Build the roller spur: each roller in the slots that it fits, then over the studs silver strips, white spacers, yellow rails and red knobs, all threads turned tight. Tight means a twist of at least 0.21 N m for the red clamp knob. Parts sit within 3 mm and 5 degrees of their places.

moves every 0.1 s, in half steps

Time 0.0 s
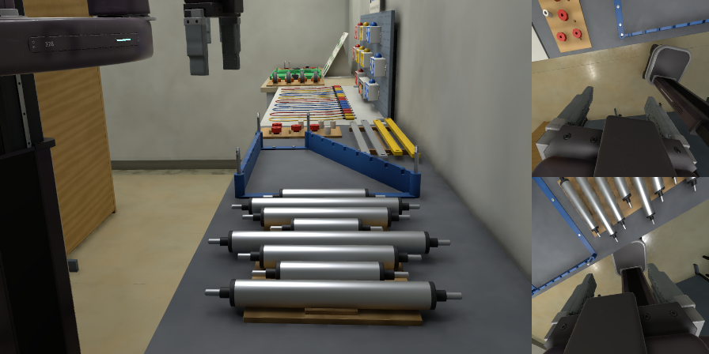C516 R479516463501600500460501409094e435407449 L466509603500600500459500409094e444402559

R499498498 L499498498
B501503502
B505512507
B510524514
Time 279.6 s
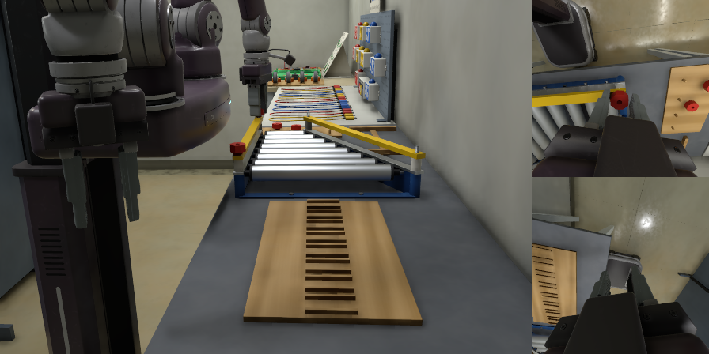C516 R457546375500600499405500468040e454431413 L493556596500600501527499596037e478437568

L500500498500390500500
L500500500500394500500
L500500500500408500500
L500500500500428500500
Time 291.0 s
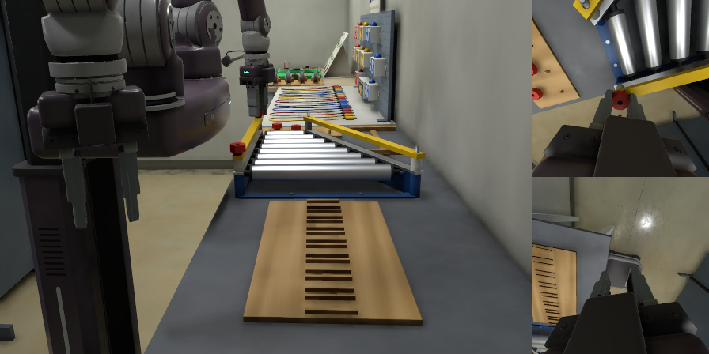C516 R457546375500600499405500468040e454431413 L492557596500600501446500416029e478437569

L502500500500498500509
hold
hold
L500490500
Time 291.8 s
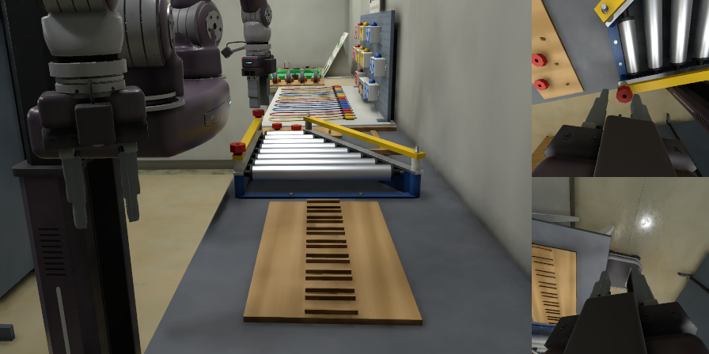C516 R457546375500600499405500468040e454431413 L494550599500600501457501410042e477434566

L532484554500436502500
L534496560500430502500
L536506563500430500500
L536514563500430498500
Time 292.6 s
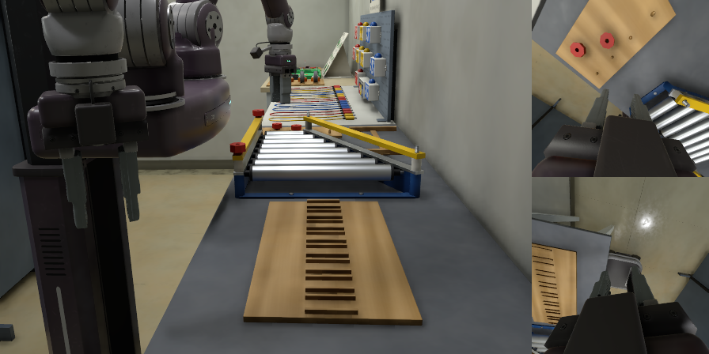C516 R457546375500600499405500468040e454431413 L509553624499600500556500417042e486446582

L535528558502430499500
L533528556502432499500
L531526555502434499500
L527524548502442499500
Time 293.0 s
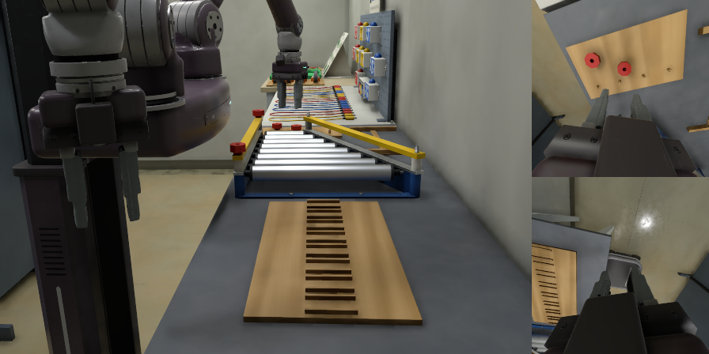C516 R457546375500600499405500468040e454431413 L516559637499600500589500455042e491457591

L520522536502454499500
L514516526502470499500
L509512515502486500500
L504508507
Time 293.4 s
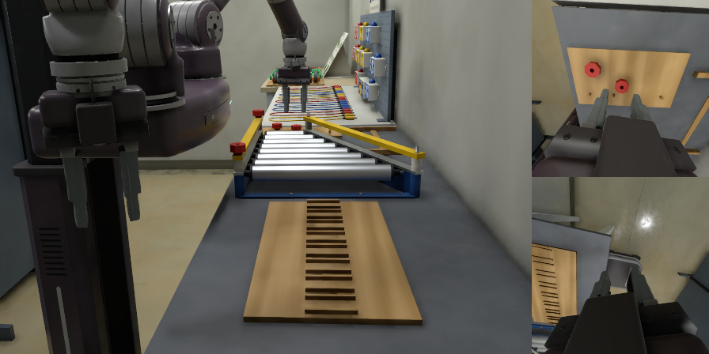C516 R457546375500600499405500468040e454431413 L520563643499600500598501478042e493464595

L501504502
L499502498500500498500
L499500498
hold
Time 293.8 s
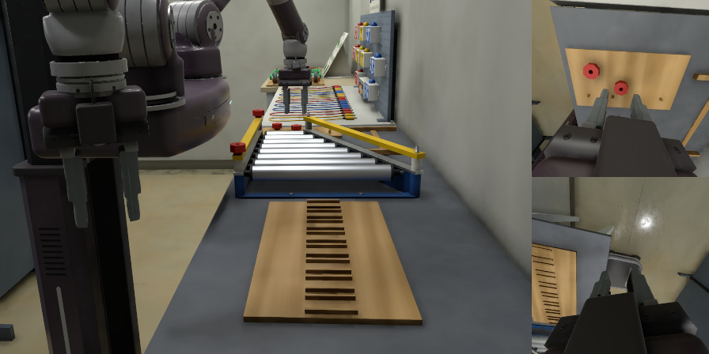C516 R457546375500600499405500468040e454431413 L520564643500600500598500478042e493465595

hold
hold
hold
L499498498
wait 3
L500512498500504500500
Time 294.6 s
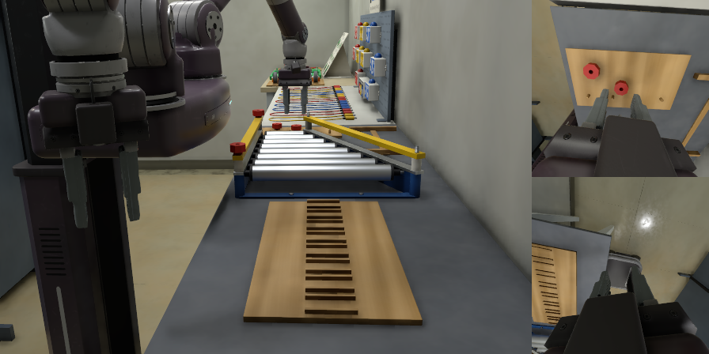C516 R457546375500600499405500468040e454431413 L520564643500600500598500478042e493465595

L501530496500506500500
L501544496500506500500
L500546498
L500538498
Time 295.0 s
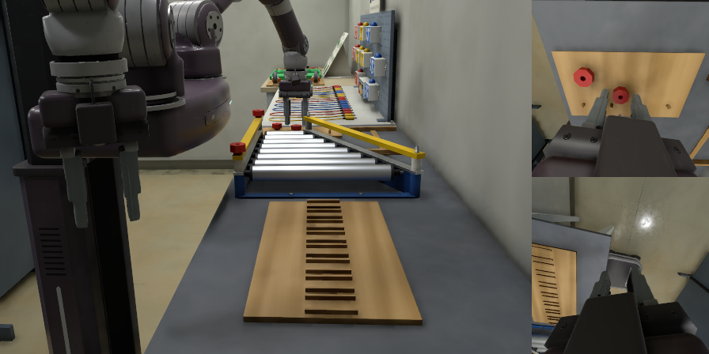C516 R457546375500600499405500468040e454431413 L520574643500600500597500474042e495470597

L500524498
L500512498
L499506498
hold
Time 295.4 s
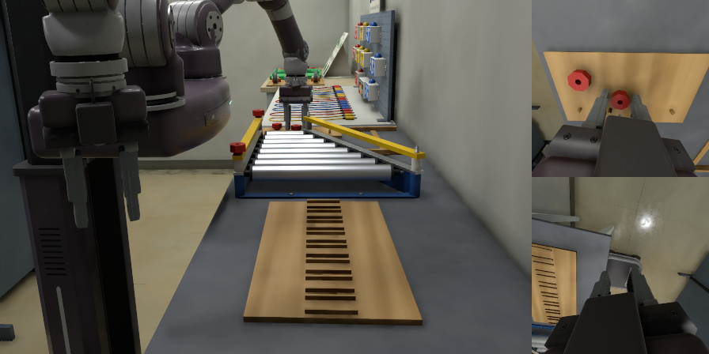C516 R457546375500600499405500468040e454431413 L520576643500600500597500474042e495473598

hold
hold
L500498500500500500460
L500498500500500500460
L499498498500500500460
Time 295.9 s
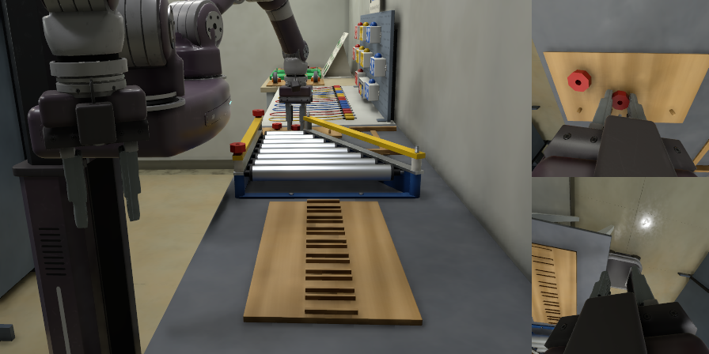C516 R457546375500600499405500468040e454431413 L520576643500600500597500474029e495473598

hold
L501490496
L501476494
L503466482500490500500
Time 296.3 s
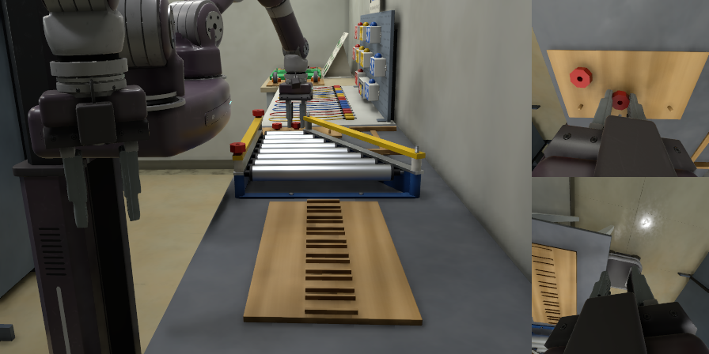C516 R457546375500600499405500468040e454431413 L520573642500600500597500475029e495471597

L502462468500474500500
L504462453500458500500
L508460444500444500500
L508462438500436500500
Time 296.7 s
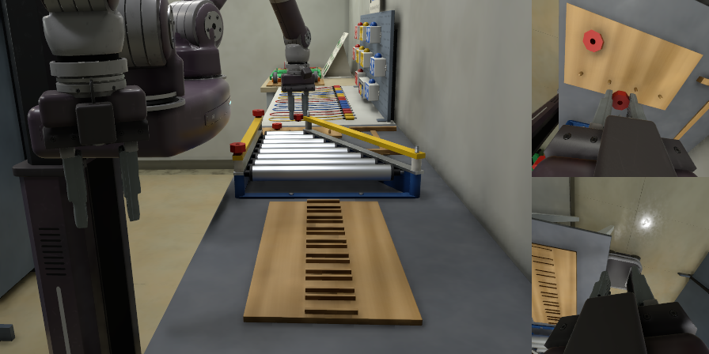C516 R457546375500600499405500468040e454431413 L522566632500600501600500510029e495461591

L508462436500434500500
L508464436498434500500
L508464436498434500500
L508464436498434500500
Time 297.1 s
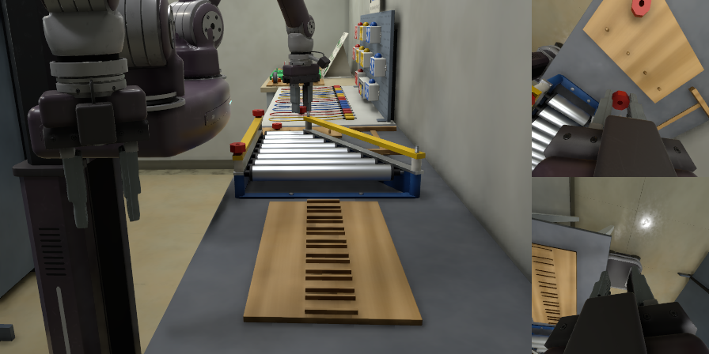C516 R457546375500600499405500468040e454431413 L523558618500600501583499556029e495451581

L509464434498434500500
L509464434498434500500
L509464434498434500500
L508466438498436500500
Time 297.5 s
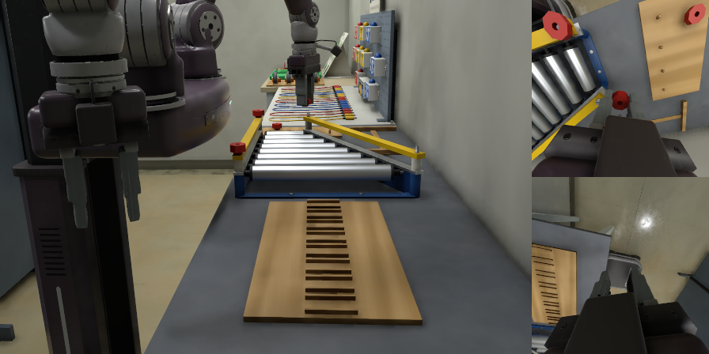C516 R457546375500600499405500468040e454431413 L525552606501600501552499585029e493443571

L507470442498440501500
L506474452498450501500
L506478462500460500500
L503484474500472500500
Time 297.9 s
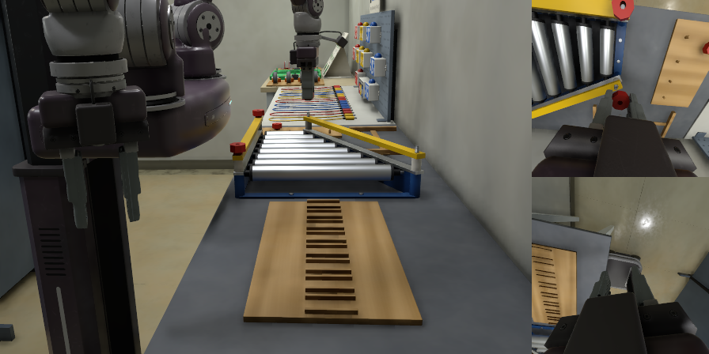C516 R457546375500600499405500468040e454431413 L526546595500600501514499599029e492437563

L500492484498484500500
L502496492498492500500
L501496496500496500500
hold
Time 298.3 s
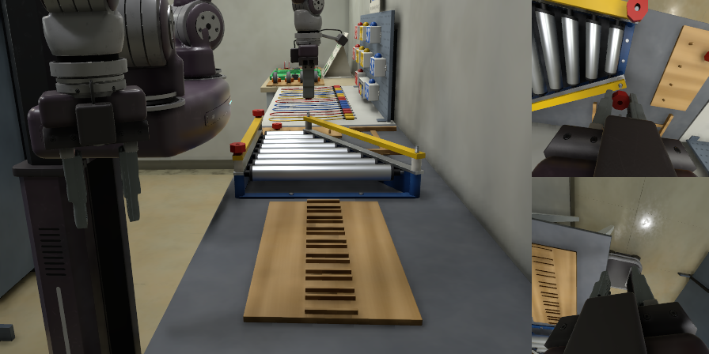C516 R457546375500600499405500468040e454431413 L526545593500600501509499600029e491436562

hold
hold
L500500500
hold
L500500500
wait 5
L500516500
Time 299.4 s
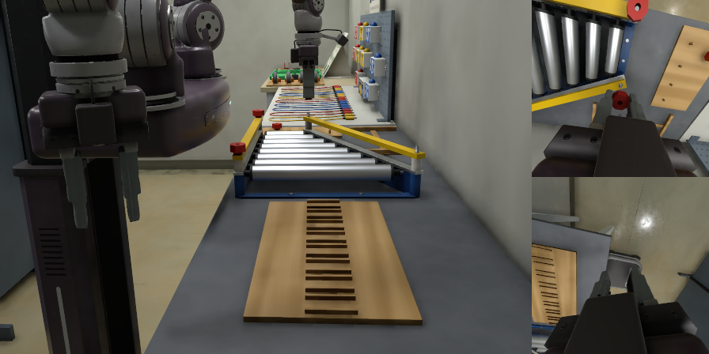C516 R457546375500600499405500468040e454431413 L526545593500600501509499600029e491436562

L498532501
L498536501
L500532500
L500524500
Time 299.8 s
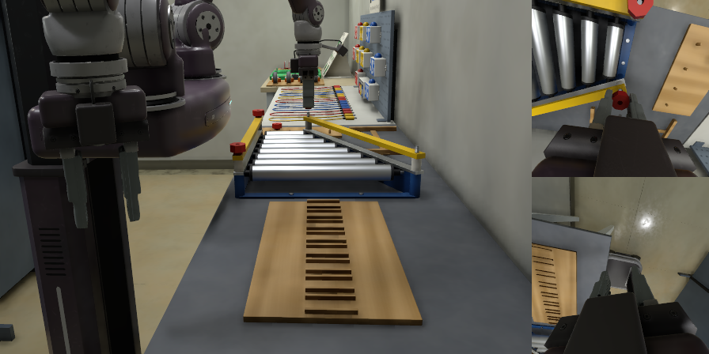C516 R457546375500600499405500468040e454431413 L526551593500600500509500600029e494440565

L500516500
L500512500
L500512500
L500508500
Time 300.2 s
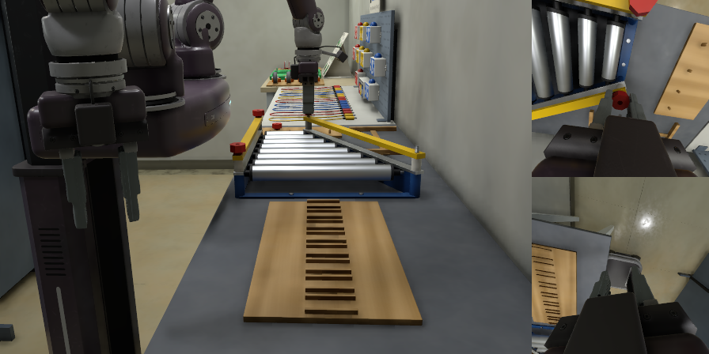C516 R457546375500600499405500468040e454431413 L526555593500600500509500600029e496442566

hold
hold
L500504500500532498500
L500504500500568498500
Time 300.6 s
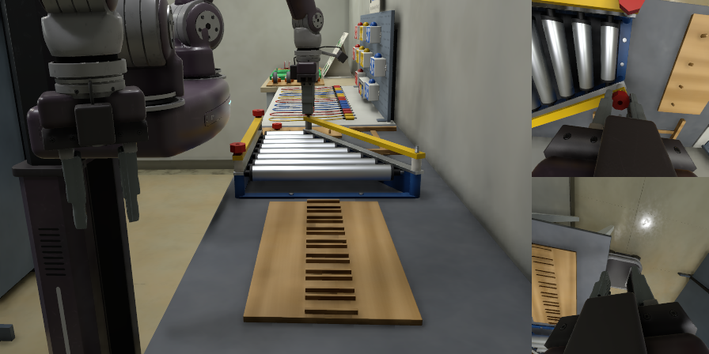C516 R457546375500600499405500468040e454431413 L526555593500600500525500597029e496442566

L500504500500592500500
L500504500500606500500
L500504500500612500500
L500504500500614500500
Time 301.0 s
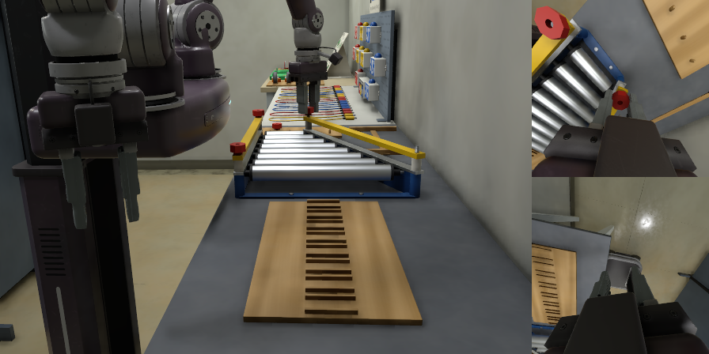C516 R457546375500600499405500468040e454431413 L526555593500600501586499552029e496442566

L500504500500614500500
L500504500500614500500
L500504500500614500500
L500504500500614500500
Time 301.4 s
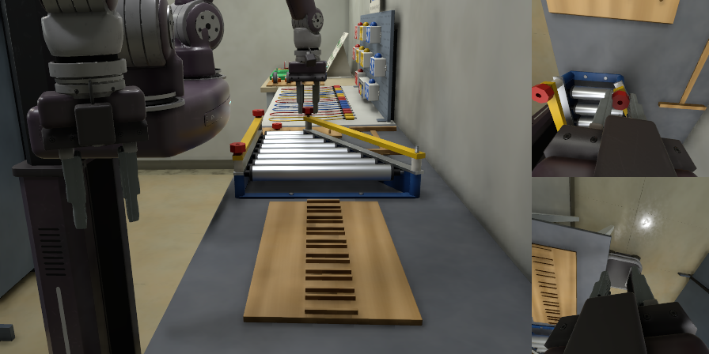C516 R457546375500600499405500468040e454431413 L526555593500600501598500481029e495442566

L500504500500612500500
L500504500500612500500
L500504500500614500500
L500504500500614500500
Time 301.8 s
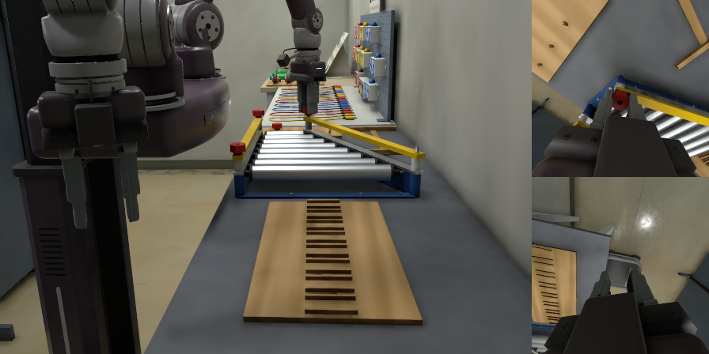C516 R457546375500600499405500468040e454431413 L526556593501600500542500409029e495442566

L500504500500614500500
L500504502500614500500
L500504502500612500500
L500504502500612500500
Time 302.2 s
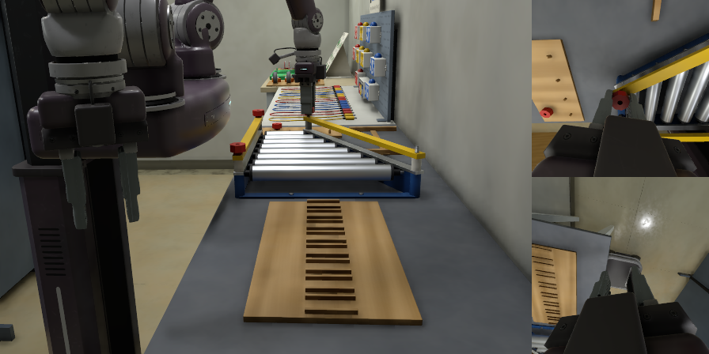C516 R457546375500600499405500468040e454431413 L526556593500600500461500408029e495442566

L500504502500614500500
L500504502500614500500
L500504502500614500500
L500504500500614500500
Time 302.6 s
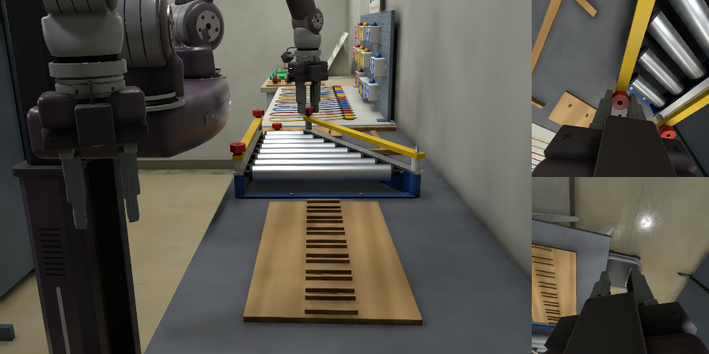C516 R457546375500600499405500468040e454431413 L526556593500600500405500468029e496442566

L500504500500614500500
L500504500500610500500
L500504500500596500500
L500504500500578500500
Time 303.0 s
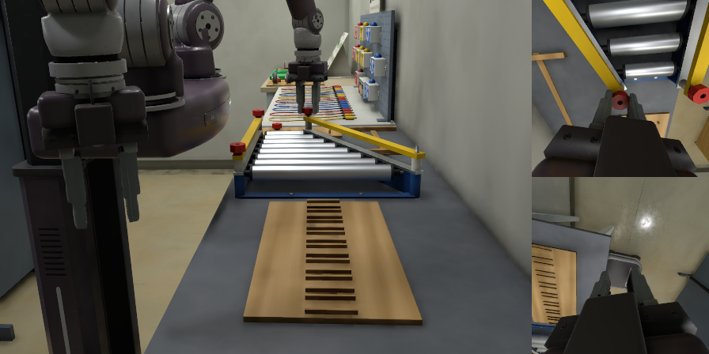C516 R457546375500600499405500468040e454431413 L526556593500600500409500541029e496442566

L500504502500546500500
hold
L500504502500504500500
hold
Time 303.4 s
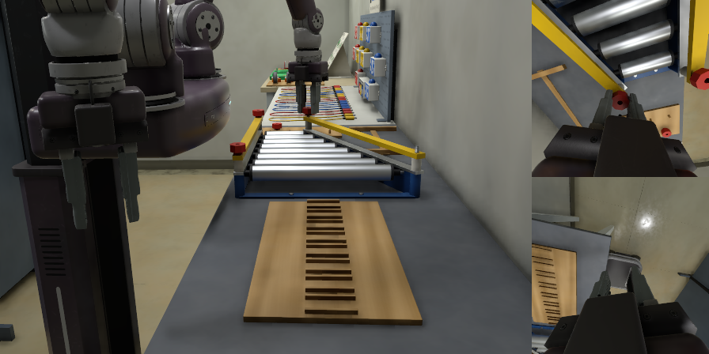C516 R457546375500600499405500468040e454431413 L526556593500600500415500553029e496442566

hold
L500500502
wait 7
L500500500500500500510
L500500500500500500508
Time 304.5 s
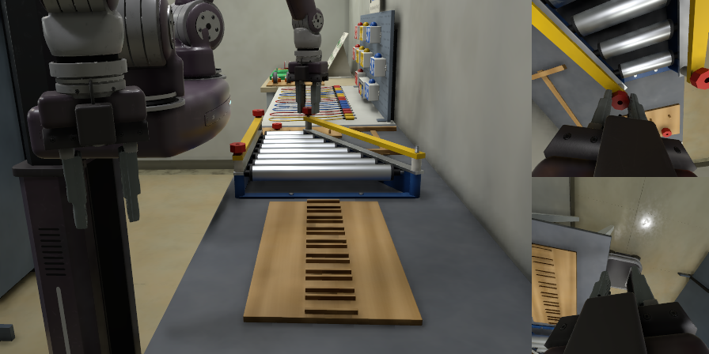C516 R457546375500600499405500468040e454431413 L526556593500600500415500553039e496442566

hold
L498500500500478500500
L500502500500446500500
L500502500500420500500
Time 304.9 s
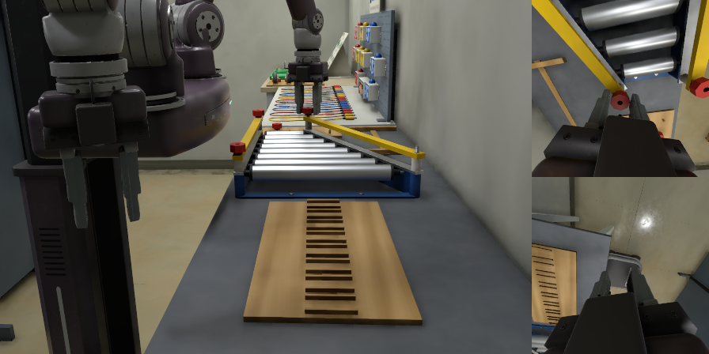C516 R457546375500600499405500468040e454431413 L526556593500600500410500543037e496442566

L500500500500402500500
L498498500500392500500
L498498500500390500500
L500498500500390500500
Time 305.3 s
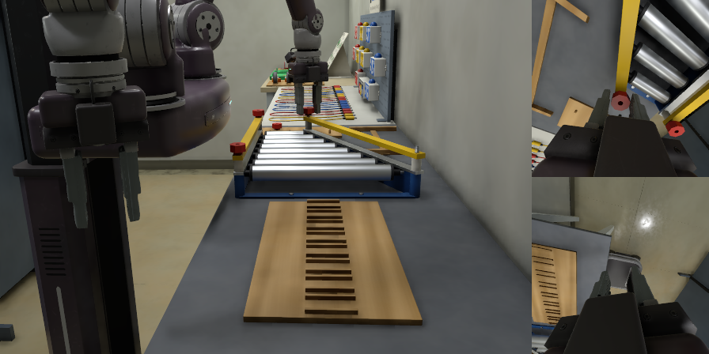C516 R457546375500600499405500468040e454431413 L526556593501600500408501461037e496442566

L500498500500390500500
L500498500500390500500
L498498500500390500500
L498498500500390500500
